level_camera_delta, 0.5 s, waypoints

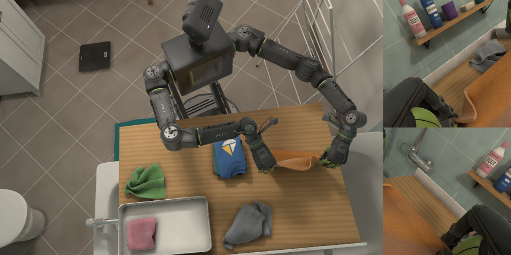R 191 1246 317, 19 97 -17, 41 -24 -88, 0, tips 17 37 125, 22 51 126, 8 50 126, -13 47 122, -28 49 109. L 406 1262 334, -30 94 -15, 26 23 94, 0, tips 17 -43 124, 22 -53 126, 3 -45 125, -13 -47 122, -27 -49 109. Base. Camera 2248, -10 92 38, 99 11 0

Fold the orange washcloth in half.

R501509491498500499500t504539478i497477489m497487493r500500500l500500500 L501508491499500500500t504465479i495526487m503509494l500500500 B500500500
